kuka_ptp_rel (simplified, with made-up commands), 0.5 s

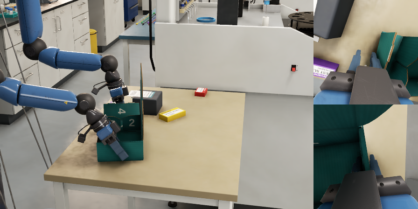R joints -17 2 77 -15 -45 5, 544 -115 26, 59 -1 -81, 26 -94 20, 24. L joints 3 -6 93 2 -72 12, 445 226 32, 25 -3 -97, 26 -96 9, 30. Torso joints 803. Base. Camera 950 -1414 746, -20 91 -37, 98 21 -1

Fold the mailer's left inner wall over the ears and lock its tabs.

R: PTP_REL {A1 0.02, A2 0.04, A3 -0.05, A4 0.02, A5 0.01, A6 -0.02}
R: GRIP(23.7)
L: PTP_REL {A1 -7.62, A2 -1.81, A3 9.19, A4 -6.47, A5 -3.89, A6 7.89}
L: GRIP(46.4)
